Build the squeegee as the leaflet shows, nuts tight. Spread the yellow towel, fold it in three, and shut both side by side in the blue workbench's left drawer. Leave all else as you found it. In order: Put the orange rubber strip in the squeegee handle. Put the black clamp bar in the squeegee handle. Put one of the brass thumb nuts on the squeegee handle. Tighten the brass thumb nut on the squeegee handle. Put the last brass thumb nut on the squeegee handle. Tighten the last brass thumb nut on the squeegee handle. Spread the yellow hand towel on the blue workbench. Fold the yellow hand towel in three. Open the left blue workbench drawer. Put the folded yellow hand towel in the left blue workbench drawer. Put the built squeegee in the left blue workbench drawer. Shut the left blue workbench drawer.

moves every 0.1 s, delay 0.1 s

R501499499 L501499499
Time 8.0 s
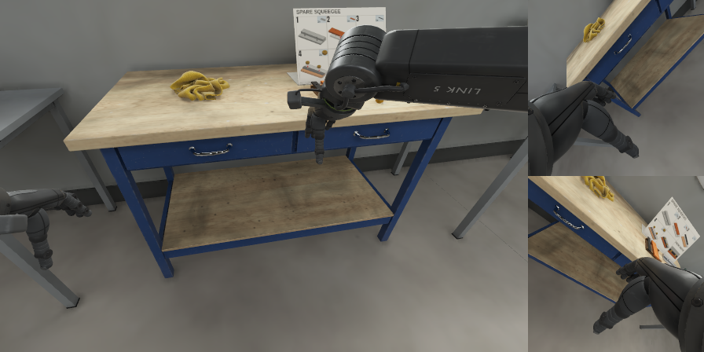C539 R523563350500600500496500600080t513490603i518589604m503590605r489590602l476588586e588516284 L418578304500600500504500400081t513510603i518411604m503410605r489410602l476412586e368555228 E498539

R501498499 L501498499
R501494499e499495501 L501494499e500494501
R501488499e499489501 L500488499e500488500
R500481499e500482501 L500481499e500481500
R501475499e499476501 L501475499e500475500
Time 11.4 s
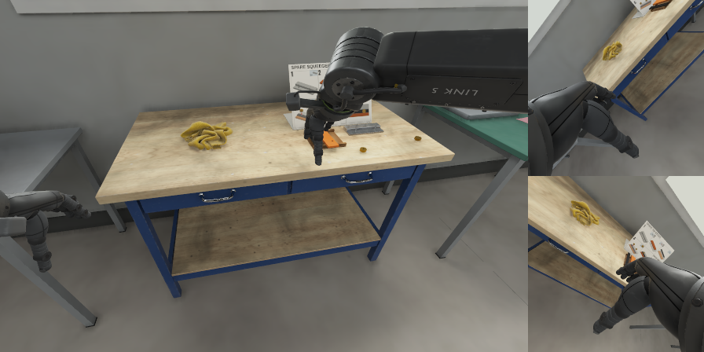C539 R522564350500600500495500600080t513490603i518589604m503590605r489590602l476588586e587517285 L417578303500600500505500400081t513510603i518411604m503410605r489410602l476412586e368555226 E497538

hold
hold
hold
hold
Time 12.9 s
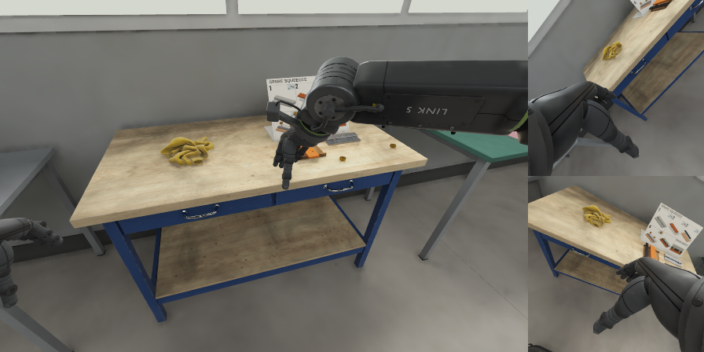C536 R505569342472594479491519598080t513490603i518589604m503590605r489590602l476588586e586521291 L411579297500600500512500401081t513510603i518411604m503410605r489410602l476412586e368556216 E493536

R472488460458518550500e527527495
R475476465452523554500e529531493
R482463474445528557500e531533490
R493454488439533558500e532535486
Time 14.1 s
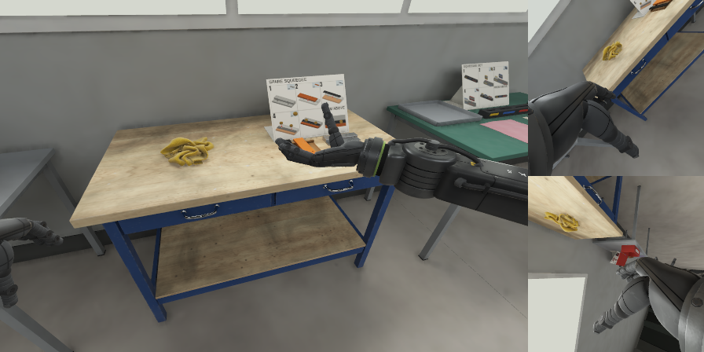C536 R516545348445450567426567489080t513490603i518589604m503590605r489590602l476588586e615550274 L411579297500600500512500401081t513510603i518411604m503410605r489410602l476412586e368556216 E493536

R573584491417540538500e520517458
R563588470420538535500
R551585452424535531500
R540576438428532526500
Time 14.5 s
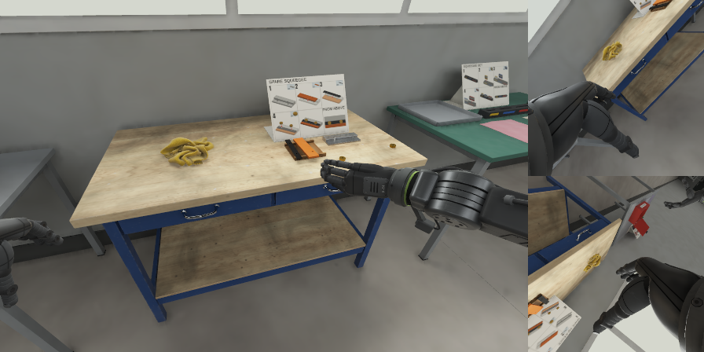C536 R544576348499531595400508496080t513490603i518589604m503590605r489590602l476588586e622556260 L411579297500600500512500401081t513510603i518411604m503410605r489410602l476412586e368556216 E493536

R529564430434528522500
R519551427440524519500
R512538429447521515500
R507527434454517512500
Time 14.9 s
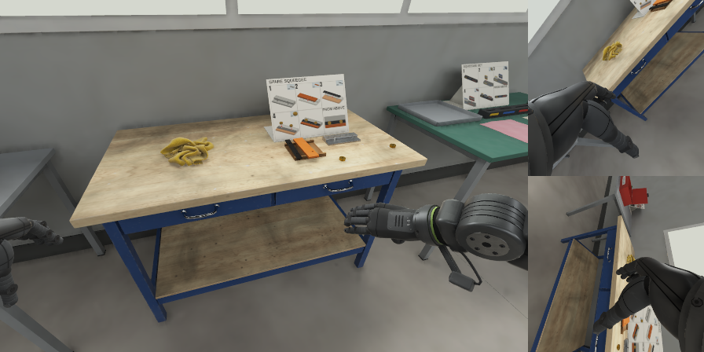C536 R554599325507587548405492529080t513490603i518589604m503590605r489590602l476588586e625557247 L411579297500600500512500401081t513510603i518411604m503410605r489410602l476412586e368556217 E493536

R504517444462513510500
R502510456470509507500e501496486
R500505469479506505500e501495492 Le500499500
R500502481
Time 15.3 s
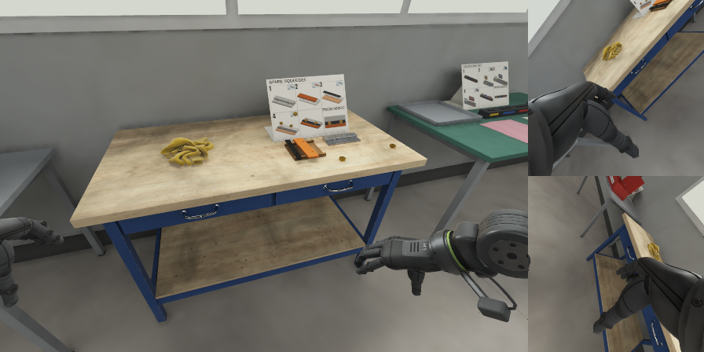C536 R556606307501600508411498545080t513490603i518589604m503590605r489590602l476588586e626557240 L411580297500600500512500401081t513510603i518411604m503410605r489410602l476412586e368556217 E493536

R500501491494502501500
hold
hold
hold
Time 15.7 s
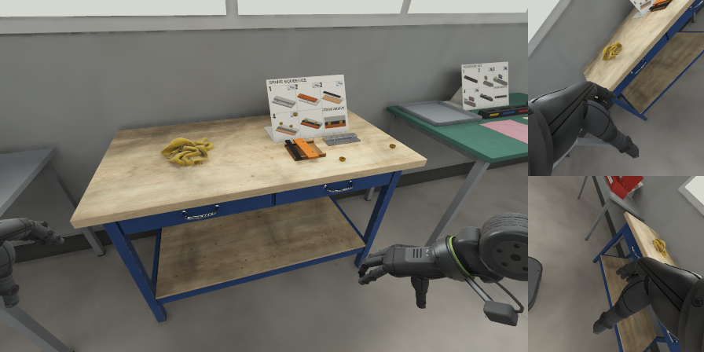C536 R556607303500600500412500547080t513490603i518589604m503590605r489590602l476588586e626556239 L411580297500600500512500401081t513510603i518411604m503410605r489410602l476412586e368556217 E493536

hold
hold
R500499498
hold
R500499498
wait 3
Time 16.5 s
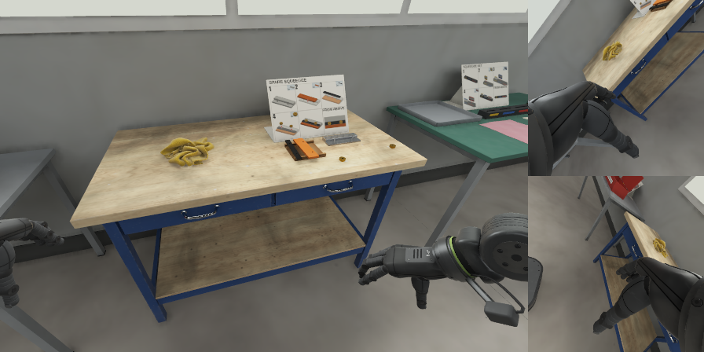C536 R556606303500600500412500547080t513490603i518589604m503590605r489590602l476588586e626556239 L411580297500600500512500401081t513510603i518411604m503410605r489410602l476412586e368556217 E493536

Li501500500r500507501l500501501
Lm501500500r500532497l501517506
Li502500500m502500500r501553476l505544499
Lr502548460l506553476
Lr502525458l504537460
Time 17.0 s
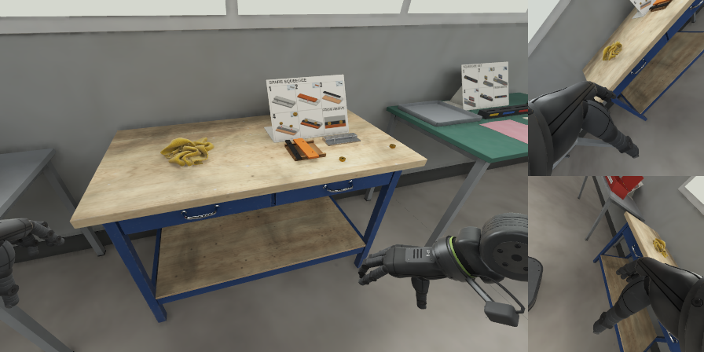C536 R556606303500600500412500547080t513490603i518589604m503590605r489590602l476588586e626556239 L411580297500600500512500401081t513510603i519411604m504410605r490442599l478431592e368556217 E493536

Lr501505474
Lr500500492l500499485
Lr500500498l500499496
Lr500500498 B501499500
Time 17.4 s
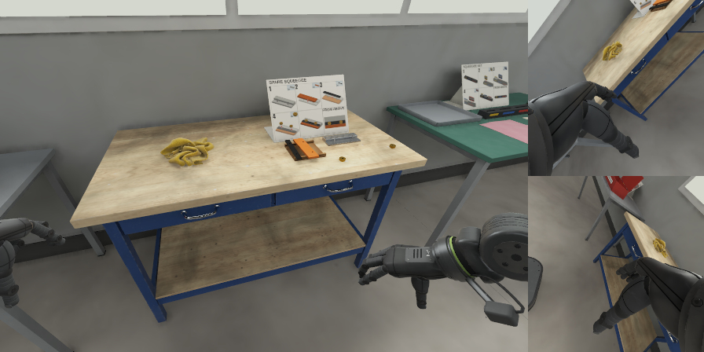C536 R556606303500600500412500547080t513490603i518589604m503590605r489590602l476588586e626556239 L411580297500600500512500401081t513511603i520411604m505410605r492466557l482467553e368556217 E493536

Lr500500498l500500498 B505497499
B511494498
B517491497
B523487496
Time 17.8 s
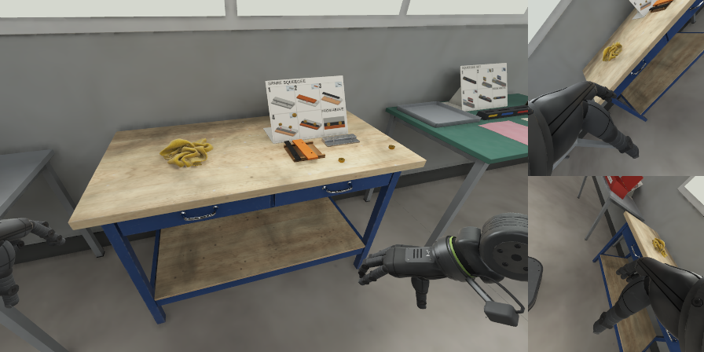C536 R556606303500600500412500547080t513490603i518589604m503590605r489590602l476588586e627556240 L411580297500600500512500401081t513511603i520411604m505410605r492467556l482467551e369556219 E493536

L501500502 B529484495
Ll501500500 B534481494
B538478493
B542476492
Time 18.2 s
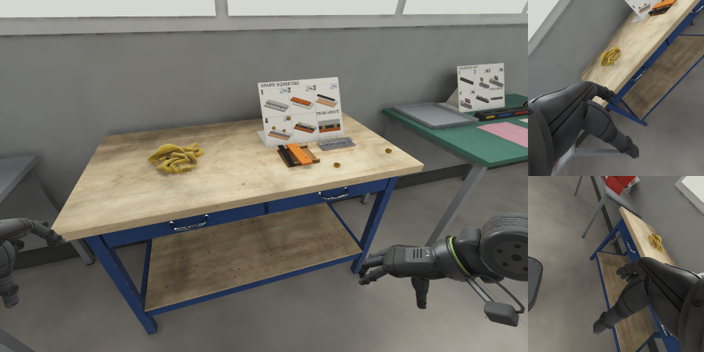C536 R556606303500600500412500547080t513490603i518589604m503590605r489590602l476588586e626556239 L411580297500600500512500401081t513511603i520411604m505410605r491467556l482467550e368556217 E493536

B547473491
B551471490
B554469490
B557468490
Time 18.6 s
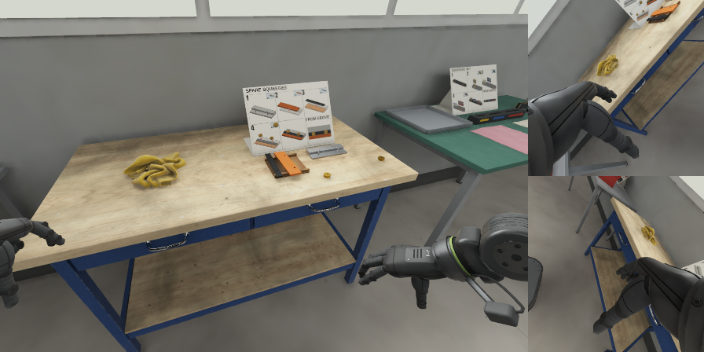C536 R556606303500600500412500547080t513490603i518589604m503590605r489590602l476588586e627556239 L411580297500600500512500401081t513511603i520411604m505410605r491467556l482467550e368556217 E493536

B560466489
B562465488
B563464488
B563464489
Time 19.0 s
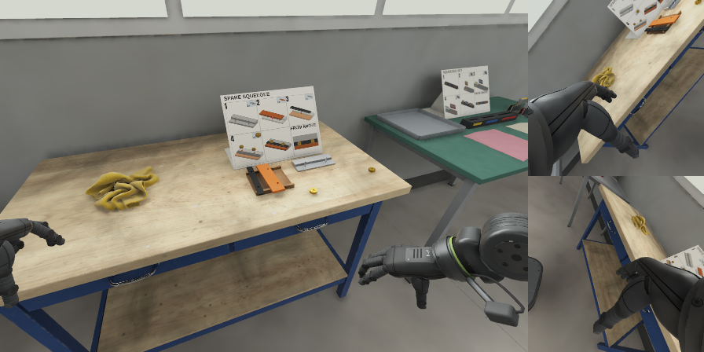C536 R556606303500600500412500547080t513490603i518589604m503590605r489590602l476588586e626556239 L411580297500600500512500401081t513511603i520411604m505410605r491467556l482467550e368556217 E493536

B564464489
B564464488
B563464488
B561465489
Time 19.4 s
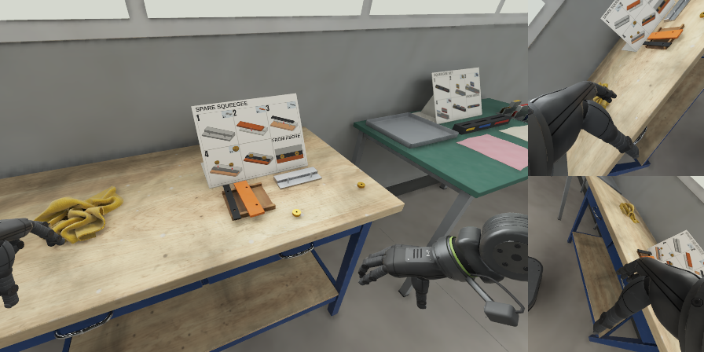C536 R556606303500600500412500547080t513490603i518589604m503590605r489590602l476588586e626556239 L411580297500600500512500401081t513511603i520411604m505410605r491467556l482467550e368556217 E493536

B559466489
B557467489
B554469490
B551471491
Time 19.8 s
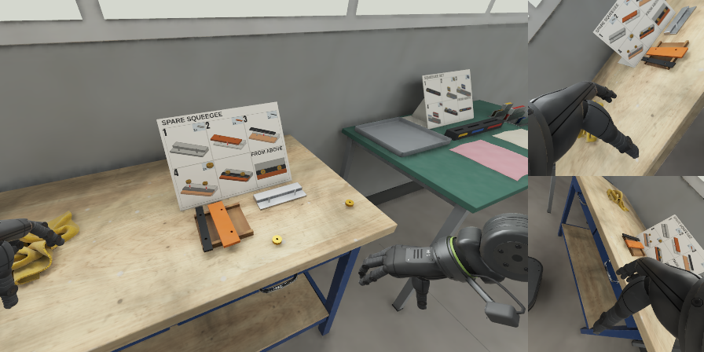C536 R556606303500600500412500547080t513490603i518589604m503590605r489590602l476588586e628556241 L411580297500600500512500401081t513511603i520411604m505410605r491467556l482467550e369556220 E493536

B547474491
B542476492
B538479493
B533481494
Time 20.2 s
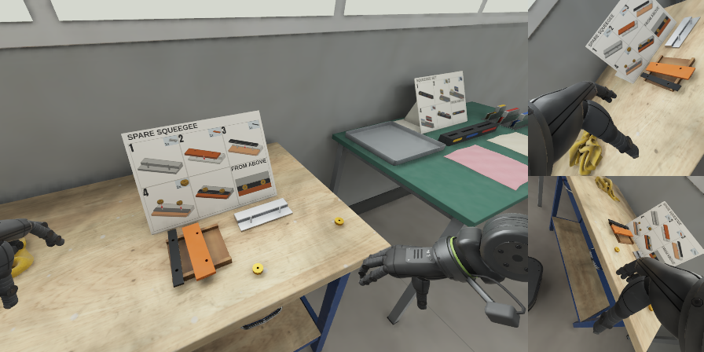C536 R556607302500600500412500547080t513490603i518589604m503590605r489590602l476588586e626556238 L411580296500600499512499401081t513511603i520411604m505410605r491467556l482467550e368556216 E493536

B528484495
B522487496
B517491497
B511494498
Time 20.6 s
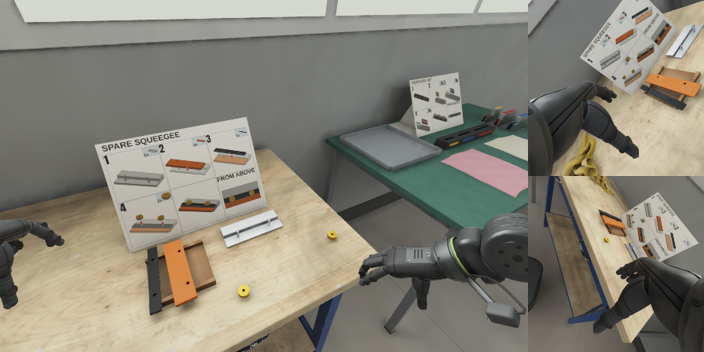C536 R556607302500600500412500547080t513490603i518589604m503590605r489590602l476588586e626556239 L411580296500600500512500401081t513511603i520411604m505410605r491467556l482467550e368557217 E493536

hold
hold
hold
hold
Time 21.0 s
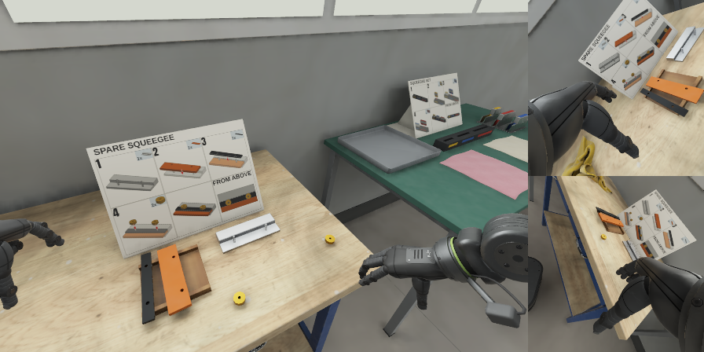C536 R556606302500600500412500547080t513490603i518589604m503590605r489590602l476588586e626556238 L411580296500600500512500401081t513511603i520411604m505410605r491467556l482467550e368557216 E493536

hold
hold
hold
hold
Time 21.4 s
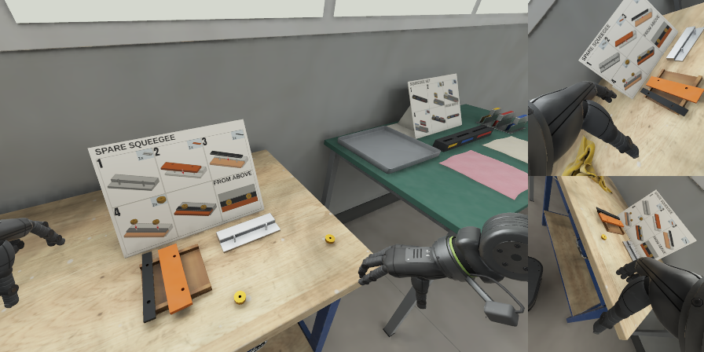C536 R556607303500600500412500547080t513490603i518589604m503590605r489590602l476588586e626556239 L411580297500600500512500401081t513511603i520411604m505410605r491467556l482467550e368556217 E493536

hold
L500500499
L500501500500501499500
L499504500499502498500
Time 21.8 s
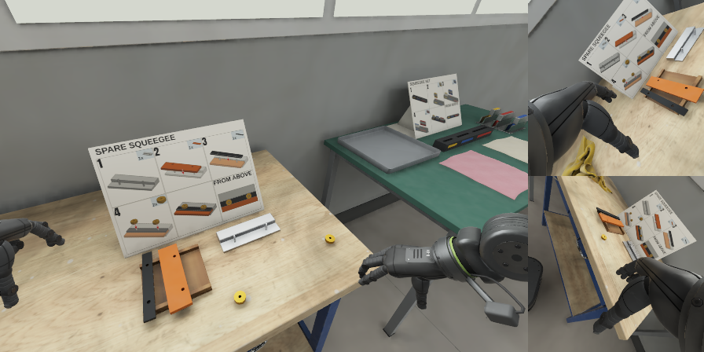C536 R556606303500600500412500547080t513490603i518589604m503590605r489590602l476588586e626556239 L411580297500600500512500401081t513511603i520411604m505410605r491467556l482467550e368556217 E493536

L499506501498503497500
L498509501498504496500
L499512503498506494500
Re501500500 L500516505498508493500e501518500
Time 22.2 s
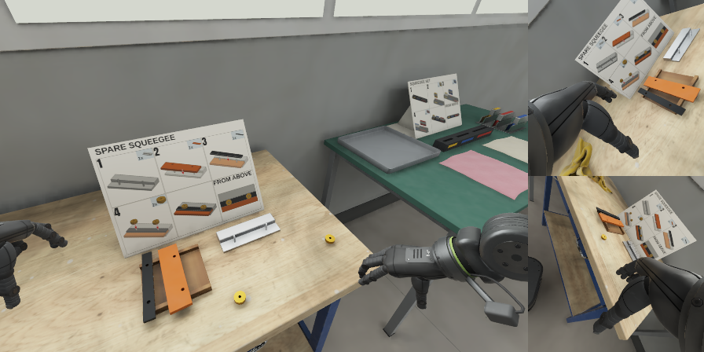C536 R556606303500600500412500547080t513490603i518589604m503590605r489590602l476588586e626556239 L411581297502600498510498401081t513511603i520411604m505410605r491467556l482467550e368558216 E493536

L503519507498510491500e502522504
Re500500500 L506521509498512490500e502526506
L510522511499514489500e503526509
L515525513500516488500e504528512
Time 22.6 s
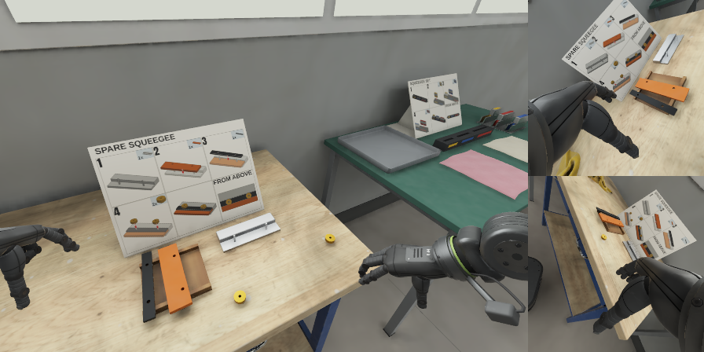C536 R556606303500600500412500547080t513490603i518589604m503590605r489590602l476588586e626555239 L411586299510599495501495400081t513511603i520411604m505410605r491467556l482467550e368563217 E493536

L521525516501518488500e504528516
L527526519502519488500e505526522
L533526522503521488500e506524528
L538525524504523489500e507520533
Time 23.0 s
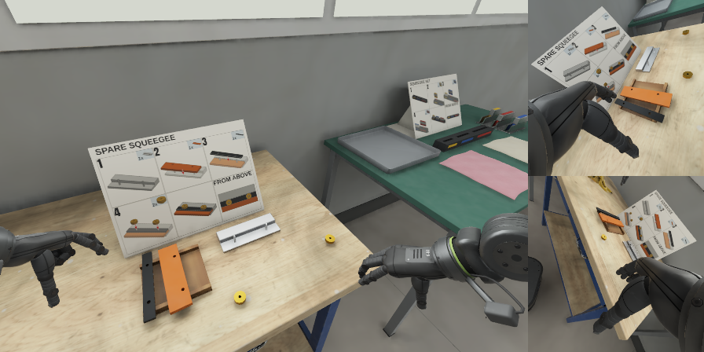C536 R556606303500600500412500547080t513490603i518589604m503590605r489590602l476588586e626556239 L418596305523597491479496402081t513511603i520411604m505410605r491467556l482467550e370572221 E493536

L542524524506524491500e508515536
L544523524507524493500e509510539
L545522523508524496500e509503541
L544521522508523498500e510498543
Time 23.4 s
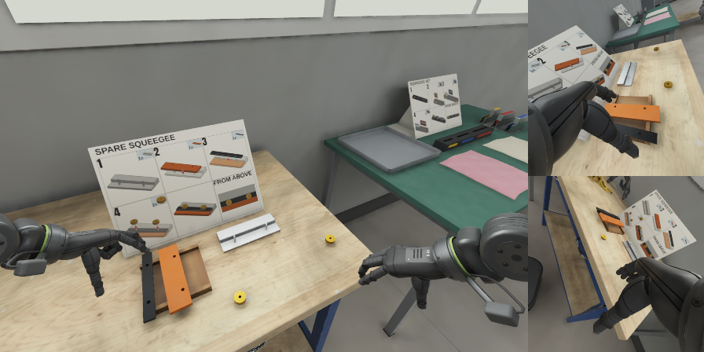C536 R556606303500600500412500547080t513490603i518589604m503590605r489590602l476588586e626556238 L431604313531594488454504411081t513511603i520411604m505410605r491467556l482467550e372578233 E493536

L540521521508522501500e511493543
L535520519509521503500e511487541
L529520518509520506500e511482539
L522519516509518508500e511478536
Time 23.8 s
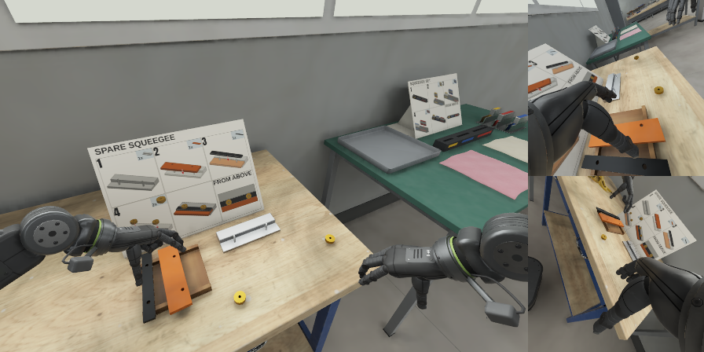C536 R556606303500600500412500547080t513490603i518589604m503590605r489590602l476588586e626556238 L444611320528595488432511427081t513511603i520411604m505410605r491467556l482467550e375577247 E493536

L514517515508515510500e510476531
L506515515508513510500e509475526
L501513514508511510500e509475523
L496511513507509510500e508476519
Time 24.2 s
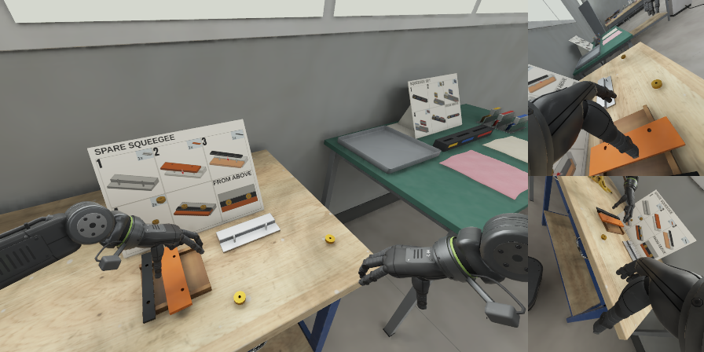C536 R556606303500600500412500547080t513490603i518589604m503590605r489590602l476588586e626556238 L450617326517598492419510442081t513511603i520411604m505410605r491467556l482467550e379569258 E493536

L493509511506508510500e507479515
L492506509505506509500e506481512
L493504507504504507500e505486509
L494502504e504490507
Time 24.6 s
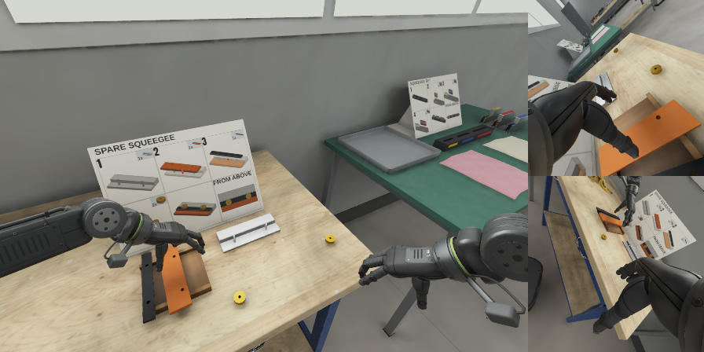C536 R556606303500600500412500547080t513490603i518589604m503590605r489590602l476588586e626556238 L448621330506600498413504451081t513511603i520411604m505410605r491467556l482467550e381562263 E493536

L497500502502501502500
hold
hold
hold
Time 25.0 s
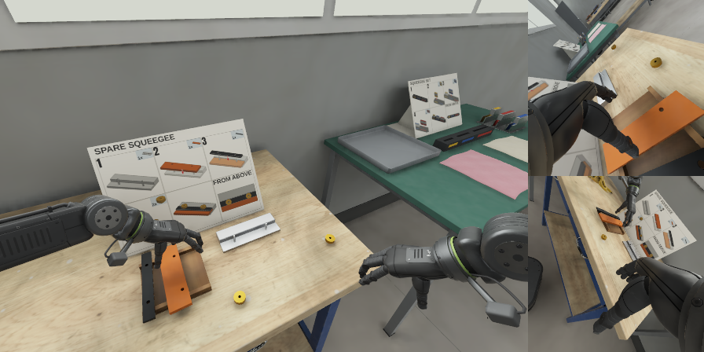C536 R556606303500600500412500547080t513490603i518589604m503590605r489590602l476588586e626556238 L446621332502600501412502453081t513511603i520411604m505410605r491467556l482467550e382559264 E493536

hold
hold
L499499498
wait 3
L494507492t500498500i500504501m500502500
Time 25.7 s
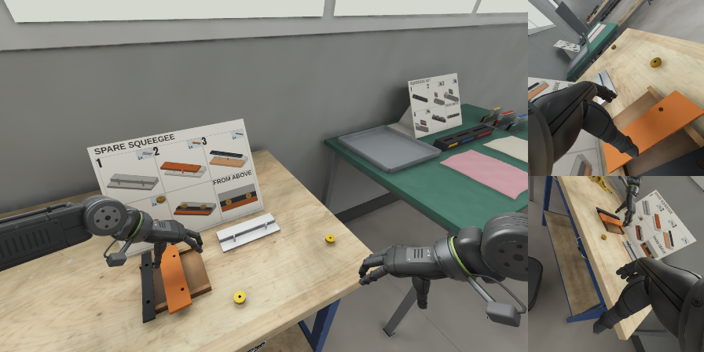C536 R556606303500600500412500547080t513490603i518589604m503590605r489590602l476588586e626556238 L446621331502600501412502453081t513511603i520411604m505410605r491467556l482467550e382559264 E493536

L489514485500501501500t500493501i500510501m500507500
L487519483t500488501i500514501m500512500
L489519487t500492501m500512500
L493513492t500494500i500504500m500505500
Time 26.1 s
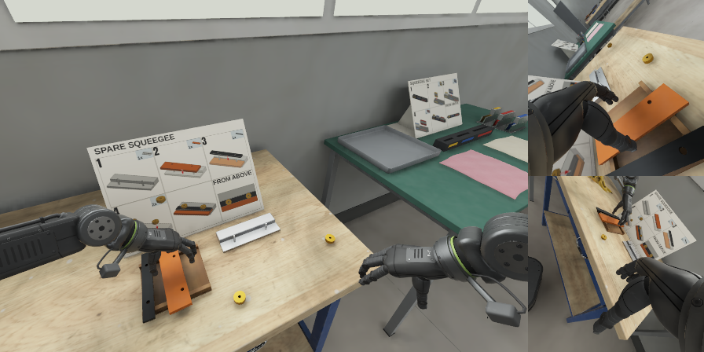C536 R556606303500600500412500547080t513490603i518589604m503590605r489590602l476588586e626556238 L443625328501600501411502454068t513502604i520423606m505419605r491467556l482467550e380560261 E493536

Lt500495500i500502500m500505500
L499502498t500491500i500503500r500499499l500500499
L500501499t500498500i500501500m500502500r500499500
L500506499t500492500i500503500m500504500r500500499
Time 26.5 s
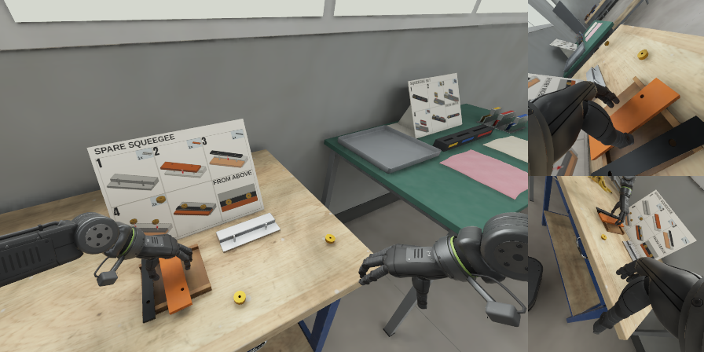C536 R556606303500600500412500547080t513490603i518589604m503590605r489590602l476588586e626556238 L442628327501600501411502454056t513494605i520427606m505425605r491466555l482467550e379562260 E493536

L500511499t500502500i500499500m500501500r500500501
L500511498
Lm500498500l500500501
L499502499m500499500
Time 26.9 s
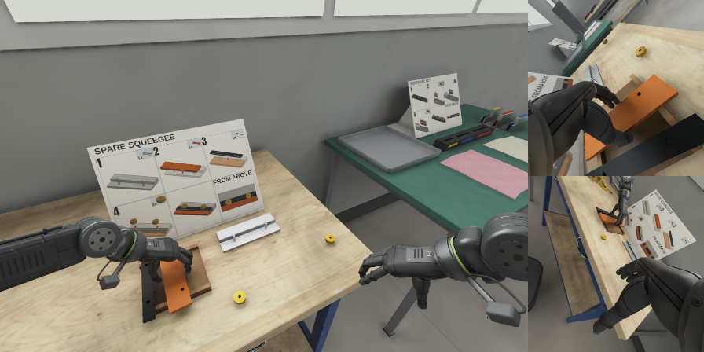C536 R556606303500600500412500547080t513490603i518589604m503590605r489590602l476588586e626556238 L442631326501600501411501454055t513495605i520427606m505427605r491466556l482467550e379563260 E493536

hold
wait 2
Lt500495500i500504500m500505500r500500499
hold
Li500504500m500505500
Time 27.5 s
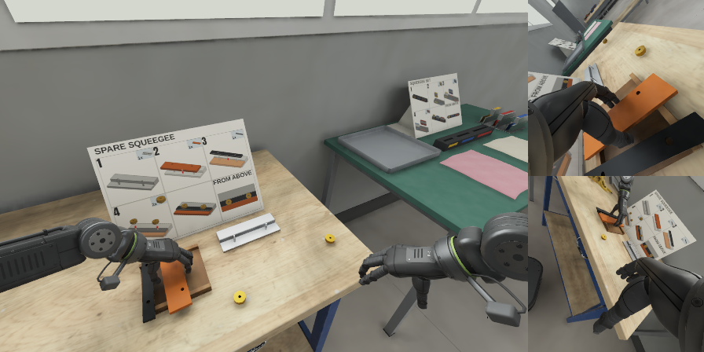C536 R556606303500600500412500547080t513490603i518589604m503590605r489590602l476588586e626556238 L442631327501600501411501454057t513495605i520426606m505426605r491466556l482467550e379563260 E493536

Lt500496500i500504500m500505500
Lt500496500i500505500m500505500
Lt500496500m500501500
Li500501500m500502500
Lt501485498i500506499m500507498r500500498l501500498
Lt502475495i499511498m500512497
Lt502472494i499513498m500513496r500500497
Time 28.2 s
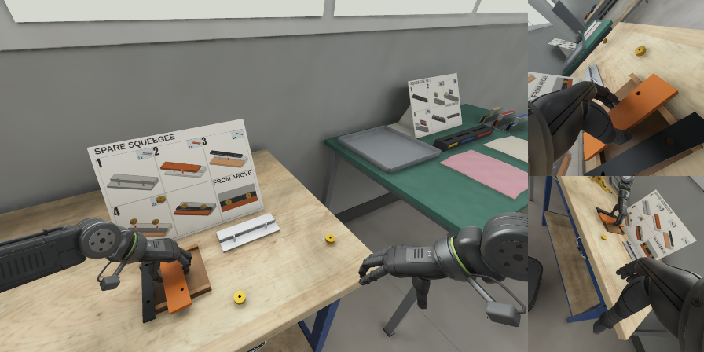C536 R556606303500600500412500547080t513490603i518589604m503590605r489590602l476588586e626556238 L442631327501600501411501454044t513490605i520433606m505433605r491466555l482467550e379563260 E493536

Lt502472493i499514498m500515496l500500498
Li499515497r500500498
Lm499515496r500500498l500500498
Lr500500498l501500498
hold
L500499499t502472493i499514498r500500498l500499498
L500497499
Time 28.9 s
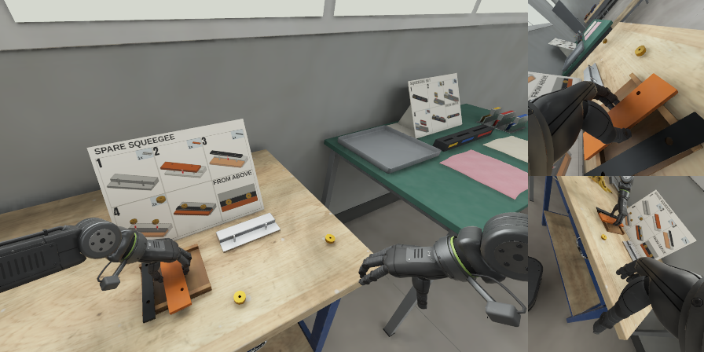C536 R556606303500600500412500547080t513490603i518589604m503590605r489590602l476588586e626556238 L442631326501600501411501454041t513488605i520434605m505434605r492466550l483467546e379563260 E493536

L500485499
L499472498500498500500r500499498l500499498
L497463495500489500500
L492461489500478500500e487477480
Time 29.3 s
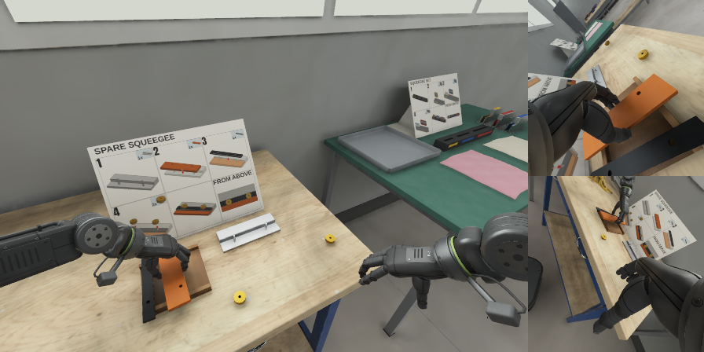C536 R556606303500600500412500547080t513490603i518589604m503590605r489590602l476588586e626556238 L442626326501600501412501452041t513488605i520434605m505434605r492466548l482465544e379562259 E493536

L486463482500470500500
L479468474500466500500r500499499
L474476469500464499500
L471484467500464499500
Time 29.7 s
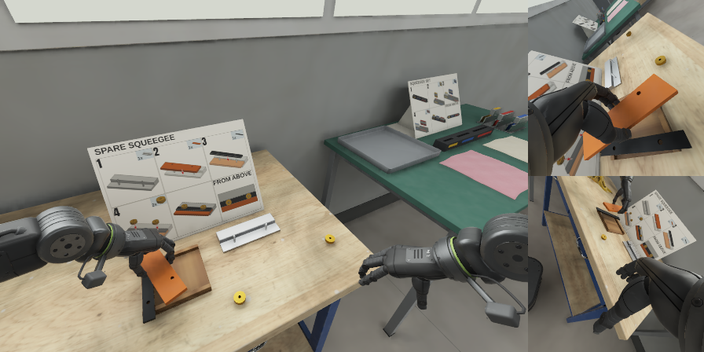C536 R556606303500600500412500547080t513490603i518589604m503590605r489590602l476588586e626556238 L438616322500600501428501430041t513488605i520434605m505434605r492465547l482465543e374556250 E493536

L472488469500466499500
L476489474500471500500
L484491482500480500500
hold
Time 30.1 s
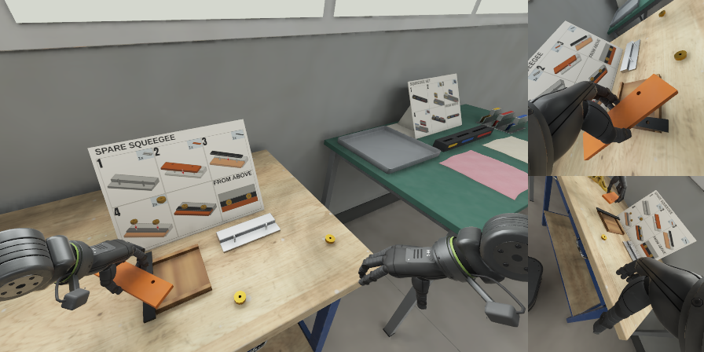C536 R556606303500600500412500547080t513490603i518589604m503590605r489590602l476588586e626556239 L429611311501600502463502407041t513488605i520434605m505434605r492465547l482465543e369556235 E493536

hold
hold
hold
hold
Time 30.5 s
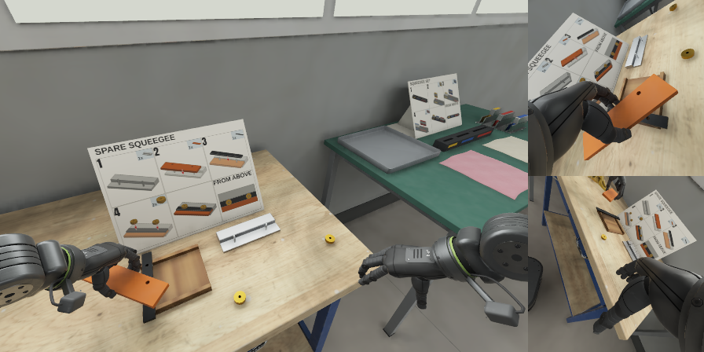C536 R556606303500600500412500547080t513490603i518589604m503590605r489590602l476588586e626556238 L427610310501600502468502405041t513488605i520434605m505434605r492465547l482465543e369556232 E493536

B503500500
B512500501
B519500501
B518500501
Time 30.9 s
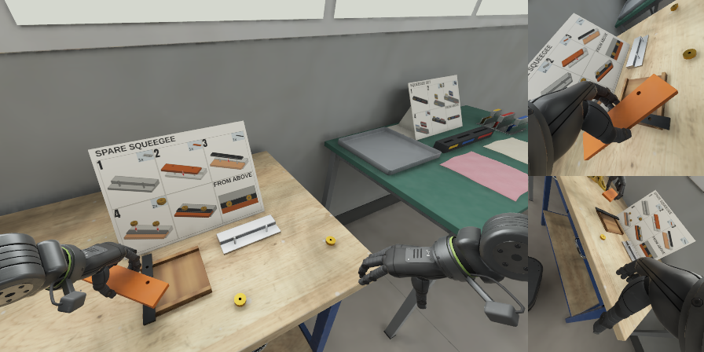C536 R556606303500600500412500547080t513490603i518589604m503590605r489590602l476588586e626556240 L427610311500600502468502405041t513488605i520434605m505434605r492465547l482465543e369556234 E493536

hold
hold
hold
L514500504498493504500 B500500500
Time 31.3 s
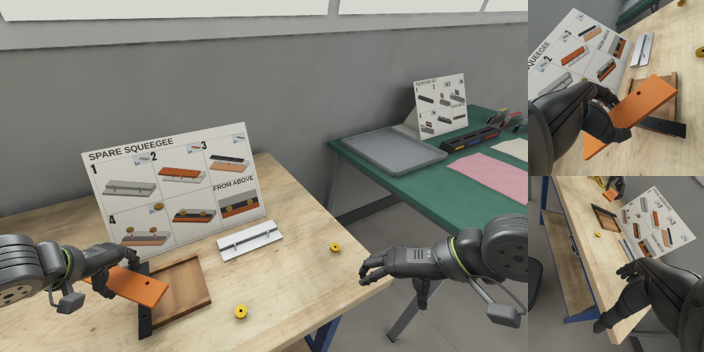C536 R556606302500600500412500547080t513490603i518589604m503590605r489590602l476588586e626556237 L427610309500600501468501405041t513488605i520434605m505434605r492465547l482465543e369556231 E493536

L527505520495486508500
L541508533493479513500
L550507536494474515500e549485602
L555505534496471517500e567476605
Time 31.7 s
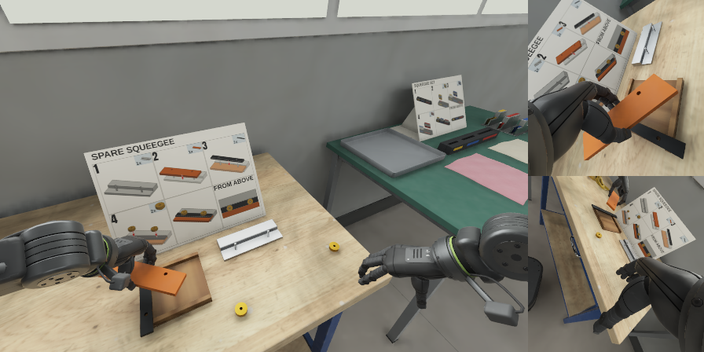C536 R556606303500600500412500547080t513490603i518589604m503590605r489590602l476588586e626556238 L435612316492599494483493402041t513488605i520434605m505434605r492465547l482465543e373555246 E493536

R501499497 L558503531497470518500e587459599
L558502531499470518500e607445586
L557501532501470518500e623441568
L556499533505470517500e629449547
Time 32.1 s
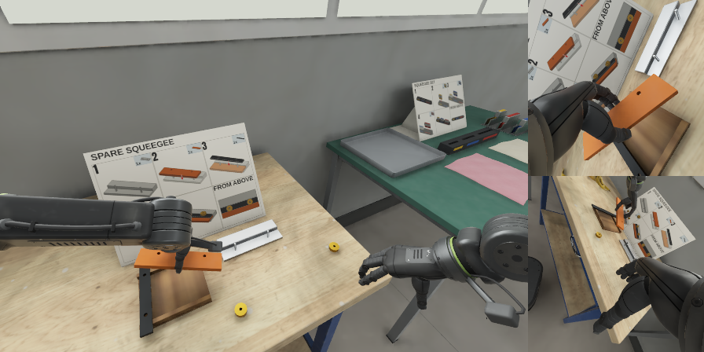C536 R556607303500600500412500547080t513490603i518589604m503590605r489590602l476588586e626556238 L451614325478597485514488402041t513488605i520434605m505434605r492465547l482465543e397544280 E493536

L556498532508471514500e626466529
L555498532513475506500e603487516
L554501533516482498500
L547507537517491487500e534524509
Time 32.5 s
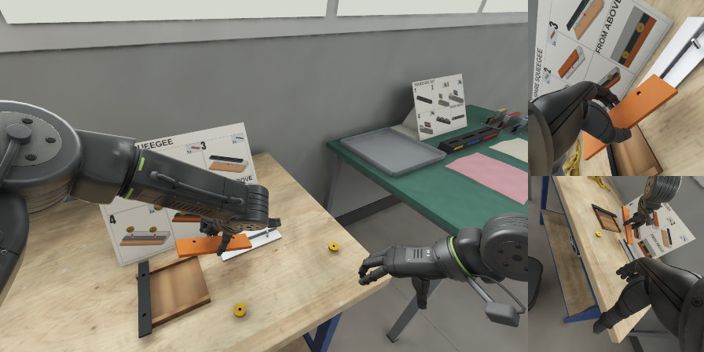C536 R556607303500600500412500547080t513490603i518589604m503590605r489590602l476588586e625556238 L470614337469594483549501413041t513488605i520434605m505434605r492465547l482465543e436531292 E493536

L539514540516500479500e505533509
L529517540513505476500
L520518535509508478500
L512512524506507485500
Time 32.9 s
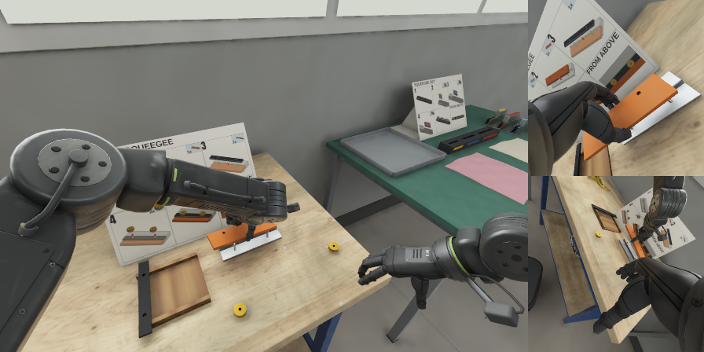C536 R555606303500600500412500547080t513490603i518589604m503590605r489590602l476588586e626556238 L484619351489599498551504414041t513488605i520434605m505434605r492465547l482465543e444540295 E493536

hold
Li498514498m500514497r499499500
hold
hold
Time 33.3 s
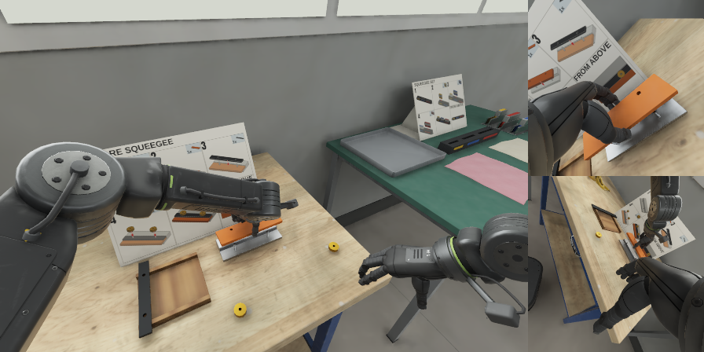C536 R556606303500600500412500547080t513490603i518589604m503590605r489590602l476588586e626556238 L487621356498600502547503412041t513488605i520434606m505434605r491464547l482465543e442544296 E493536

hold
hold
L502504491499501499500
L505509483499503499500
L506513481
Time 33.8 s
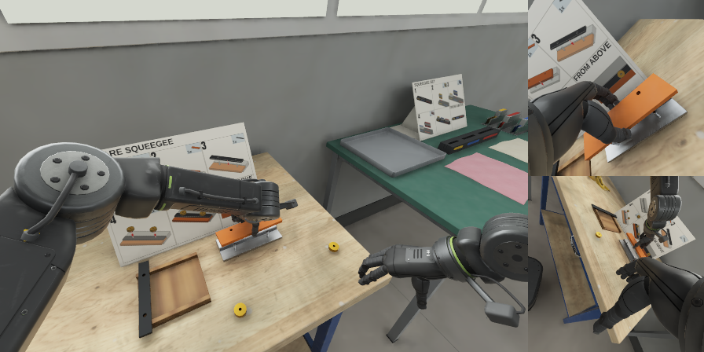C536 R556606303500600500412500547080t513490603i518589604m503590605r489590602l476588586e626556238 L487622355499600502547502412041t513488605i520434606m505434606r491464547l482465543e441544296 E493536

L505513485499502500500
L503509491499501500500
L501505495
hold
